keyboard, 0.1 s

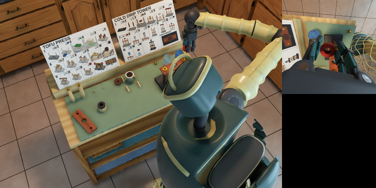R 213 1384 1251, 0 100 -1, 21 -1 -98, 47. Base. Camera 1627, -5 83 55, 100 6 0

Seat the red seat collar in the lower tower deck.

> a11 r4 s11 q3 x9
